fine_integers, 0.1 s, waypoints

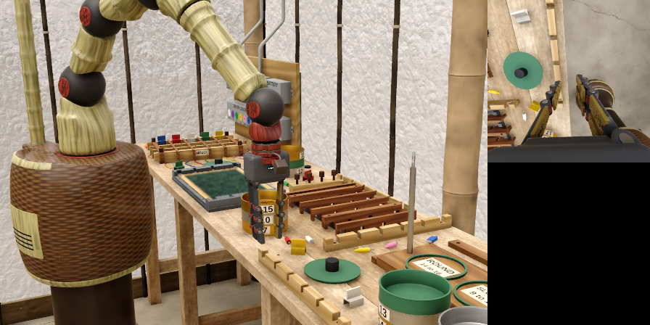R 80 -667 130, 0 0 -100, -92 40 0, 34. Base. Camera -830 -1522 605, 68 69 -25, 71 -71 -3
7973,-66747,12956,17243,-26237,71,3381,0,0,0

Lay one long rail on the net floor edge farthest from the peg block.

8012,-66759,12988,17243,-26235,69,3380,275,-6749,1
